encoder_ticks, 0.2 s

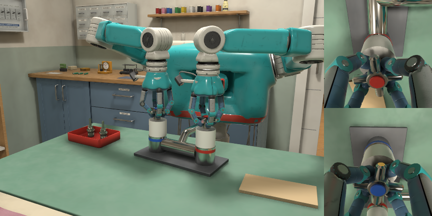R joints 108 41 -86 90 -71 84 127, 476 -87 124, 0 0 -100, -52 85 0, 15, tips 0 -14 120, 15 0 121, 0 14 121, -13 0 121. L joints 102 34 -77 77 -79 92 -86, 514 69 123, 1 0 -100, -86 -50 -1, 15, tips 0 14 121, 15 0 121, 0 -14 121, -13 0 121. Torso joints 341. Base. Camera 1262 230 338, -91 -35 -23, -36 93 0
3275,2519,1071,3069,1244,3002,3491,15,0,-14,120,15,0,121,0,14,121,-13,0,121,3209,2434,1177,2922,1155,3092,1072,15,0,14,121,15,0,121,0,-14,121,-13,0,121,341,0,0,2048

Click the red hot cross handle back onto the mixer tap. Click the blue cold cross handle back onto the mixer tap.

3268,2516,1067,3069,1237,2995,3491,0,0,14,99,-23,0,86,0,-23,87,23,0,86,3200,2432,1173,2922,1148,3085,1070,0,0,-16,97,-24,2,86,0,24,87,25,2,85,340,0,0,2048
